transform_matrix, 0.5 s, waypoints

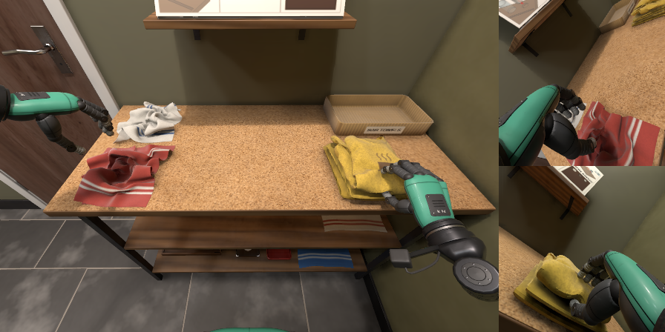R 456 -328 870, 77 0 -64, 64 2 77, 39, tips 15 21 123, 21 75 126, 4 75 126, -13 74 121, -27 77 109. L 505 342 964, 14 -11 -98, -76 62 -18, 50, tips 15 -14 124, 21 -79 125, 4 -79 125, -13 -80 121, -28 -82 109. Base. Head 0 38. Camera 157 0 1257, 68 0 -74, 0 -100 0
right matrix: -0.013 0.638 0.770 0.456 1.000 0.019 0.001 -0.328 -0.014 0.770 -0.638 0.870; gripper: 0.039; thumb: 0.015 0.021 0.123; index: 0.021 0.075 0.126; middle: 0.004 0.075 0.126; ring: -0.013 0.074 0.121; little: -0.027 0.077 0.109
left matrix: -0.632 -0.762 0.143 0.505 -0.775 0.623 -0.109 0.342 -0.006 -0.179 -0.984 0.964; gripper: 0.050; thumb: 0.015 -0.014 0.124; index: 0.021 -0.079 0.125; middle: 0.004 -0.079 0.125; ring: -0.013 -0.080 0.121; little: -0.028 -0.082 0.109
base: 0.000 0.000 0.000
head: 0.000 0.661

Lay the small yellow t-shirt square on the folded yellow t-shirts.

right matrix: -0.026 0.649 0.761 0.450 1.000 0.028 0.011 -0.328 -0.014 0.760 -0.649 0.872; gripper: 0.051; thumb: 0.014 0.009 0.125; index: 0.021 0.075 0.125; middle: 0.004 0.075 0.125; ring: -0.013 0.075 0.121
left matrix: -0.639 -0.756 0.141 0.506 -0.769 0.630 -0.107 0.342 -0.007 -0.177 -0.984 0.964; index: 0.021 -0.080 0.125
head: -0.013 0.660
